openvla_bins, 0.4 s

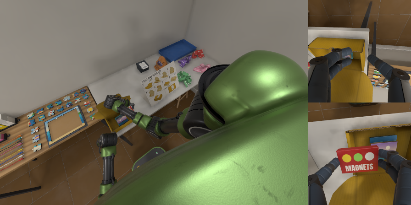R -224 72 894, 1 50 87, -80 52 -29, 74, tips 0 -48 145, 12 43 146, -12 43 147. L -325 256 784, -7 9 99, -88 46 -10, 32, tips 0 25 145, 12 -24 147, -12 -24 146. Base. Camera 949, 0 -50 -86

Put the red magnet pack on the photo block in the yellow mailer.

76 150 132 127 127 127 121 128 128 128 128 128 128 128 128 128 128 128 128 128 128 128 65 128 128 128 128 128 128 128 128 128 128 128 128
